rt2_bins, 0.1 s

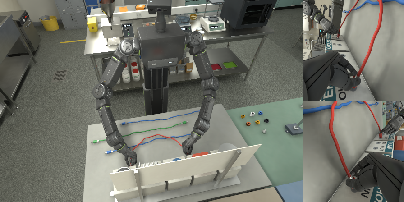R 585 -299 897, 56 -17 -81, 0 98 -21, 2, tips 13 29 104, 13 50 106, 5 36 62, -9 34 55, -18 33 50. L 587 57 899, 56 0 -83, 0 100 0, 0, tips 14 -30 104, 14 -48 105, 5 -37 62, -8 -33 55, -18 -33 49. Base. Camera 1070 -239 1932, -68 11 -72, 19 98 -3

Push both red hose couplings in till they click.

0 131 128 129 128 128 128 255 129 132 127 129 124 127 128 128 127 128 128 128 128 128 128 131 129 128 128 128 128 255 128 128 128 128 128 128 128 128 128 128 128 127 129 128 127 128 128 128
